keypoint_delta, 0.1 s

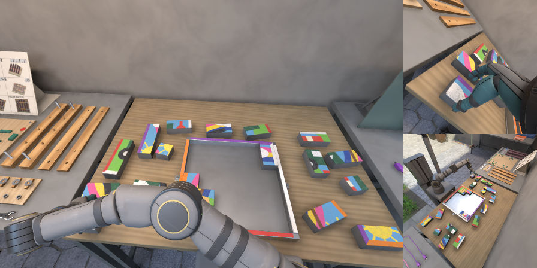R -352 608 240, 0 100 0, 8 0 100, 69, tips 13 -1 105, 18 81 106, 3 80 105. Base. Camera 669, 0 71 70, 100 0 0

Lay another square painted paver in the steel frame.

R502521501498499504498500495t500501500i500499500m500497500 B500500500
